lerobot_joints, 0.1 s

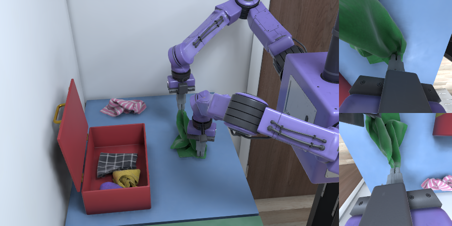R joints 148 56 26 117 -45 -81 -32, 444 -300 119, 0 0 -100, 100 9 0, 2. L joints 109 -15 59 82 -44 -70 -3, 388 -145 15, 0 0 -100, -96 28 0, 2. Torso joints 670. Base. Camera 560 856 890, -5 -82 -57, -100 7 -2
{"right_j1.pos": 148.4, "right_j2.pos": 55.6, "right_j3.pos": 25.6, "right_j4.pos": 116.9, "right_j5.pos": -44.6, "right_j6.pos": -81.2, "right_j7.pos": -32.4, "right_grip.pos": 3, "left_j1.pos": 109.2, "left_j2.pos": -14.9, "left_j3.pos": 59.3, "left_j4.pos": 82.2, "left_j5.pos": -43.9, "left_j6.pos": -69.8, "left_j7.pos": -2.6, "left_grip.pos": 3, "t1.pos": 670.4, "forward.pos": 0.0, "left.pos": 0.0, "turn_left.pos": 0.0}

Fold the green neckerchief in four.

{"right_j1.pos": 148.7, "right_j2.pos": 55.7, "right_j3.pos": 25.6, "right_j4.pos": 116.9, "right_j5.pos": -44.3, "right_j6.pos": -81.6, "right_j7.pos": -32.5, "right_grip.pos": 2, "left_j1.pos": 109.6, "left_j2.pos": -14.7, "left_j3.pos": 59.4, "left_j4.pos": 82.5, "left_j5.pos": -43.6, "left_j6.pos": -69.9, "left_j7.pos": -2.4, "left_grip.pos": 4, "t1.pos": 670.2, "forward.pos": -0.1, "left.pos": 0.0, "turn_left.pos": 0.0}
